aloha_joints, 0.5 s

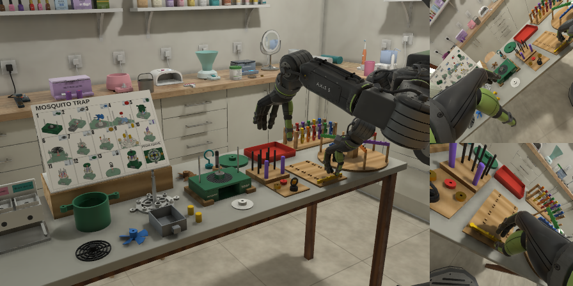R joints 76 6 -118 109 35 -91 129, 368 21 33, 0 0 -100, 98 -19 0, 16, tips 15 32 125, 24 62 125, 7 62 125, -10 40 66, -21 39 59. L joints 94 117 -76 122 107 -69 -15, 289 453 311, 0 -1 -100, -94 35 0, 96, tips 15 12 123, 21 -106 124, 4 -106 125, -13 -107 122, -28 -104 102. Torso joints 441. Base. Camera -386 1272 646, 71 -62 -33, -66 -75 -2
[1.633, 2.042, -1.329, 2.132, 1.869, -1.211, -0.255, 1.00, 0.015, 0.012, 0.123, 0.021, -0.106, 0.124, 0.004, -0.106, 0.125, -0.013, -0.107, 0.122, -0.028, -0.104, 0.102, 1.318, 0.098, -2.053, 1.905, 0.610, -1.585, 2.244, 0.16, 0.015, 0.032, 0.125, 0.024, 0.062, 0.125, 0.007, 0.062, 0.125, -0.010, 0.040, 0.066, -0.021, 0.039, 0.059, 0.441, 0.000, 0.000, 0.000]

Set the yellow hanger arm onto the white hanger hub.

[1.632, 2.044, -1.335, 2.133, 1.867, -1.206, -0.257, 1.00, 0.015, 0.012, 0.123, 0.021, -0.106, 0.124, 0.004, -0.106, 0.125, -0.013, -0.107, 0.122, -0.028, -0.104, 0.102, 1.268, 0.106, -2.060, 1.869, 0.557, -1.561, 2.228, 0.17, 0.015, 0.031, 0.125, 0.024, 0.062, 0.125, 0.007, 0.062, 0.125, -0.010, 0.040, 0.066, -0.021, 0.039, 0.059, 0.442, 0.000, 0.000, 0.000]
